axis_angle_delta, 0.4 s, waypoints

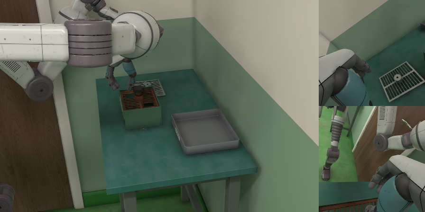R 625 121 930, 1 -1 -100, -83 56 -1, 40, tips 17 33 152, 30 93 155, 5 93 155. L 644 402 1005, 0 0 -100, -100 0 0, 119, tips 21 13 152, 30 -130 154, 6 -130 154. Base. Camera 552 -1257 1579, 13 87 -48, 98 -17 -4

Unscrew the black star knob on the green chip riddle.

right position: 5.1 -1.8 -0.4; rotation: 0.03 0.02 -1.00 20.9; gripper: 5.2; thumb: 1.1 -1.3 0.2; index: 0.0 0.1 0.0
left position: 0.2 -0.2 0.0; rotation: 0.97 0.24 0.01 0.2
base: 0.0 -0.1 -0.1
